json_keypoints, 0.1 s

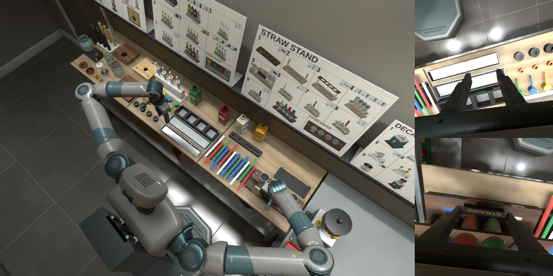R 550 -284 71, 13 1 -99, -12 99 0, 99. L 423 426 198, 0 0 -100, 0 100 0, 55. Base. Camera 72 -335 1488, 30 34 -89, 73 -69 -2
{"right": {"points": [534.7, -285.3, 189.8, 556.6, -342.8, 70.8, 542.9, -224.8, 70.6]}, "left": {"points": [422.1, 425.8, 318.2, 422.7, 463.5, 198.2, 422.4, 388.2, 198.1]}, "base": [0.0, 0.0, 0.000]}

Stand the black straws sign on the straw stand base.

{"right": {"points": [534.5, -285.0, 182.0, 556.0, -337.5, 63.1, 543.3, -229.4, 62.8]}, "left": {"points": [422.2, 425.8, 318.1, 422.8, 463.5, 198.1, 422.5, 388.2, 198.1]}}
